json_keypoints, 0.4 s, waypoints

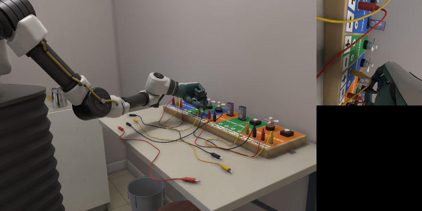R 541 -551 938, -13 -86 -49, 98 -19 7, 1, tips 18 35 106, 19 56 107, 7 45 63, -10 43 56, -22 42 51. Base. Camera -508 -877 1261, 85 44 -28, 45 -89 -5
{"arm": {"points": [556.6, -448.1, 996.7, 530.2, -549.2, 936.9, 550.9, -553.3, 938.3], "thumb": [17.9, 34.6, 106.0], "index": [18.6, 56.4, 107.5], "middle": [6.5, 45.1, 63.0], "ring": [-10.1, 42.9, 56.4], "little": [-21.9, 41.7, 51.2]}, "base": [0.0, 0.0, 0.000]}

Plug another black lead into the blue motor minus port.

{"arm": {"points": [556.1, -446.5, 984.8, 532.1, -549.5, 927.3, 552.1, -552.6, 928.1], "thumb": [18.0, 36.7, 105.0], "index": [19.2, 53.4, 106.4], "middle": [6.5, 44.1, 66.0], "ring": [-10.1, 41.9, 58.4], "little": [-21.0, 40.7, 53.1]}}
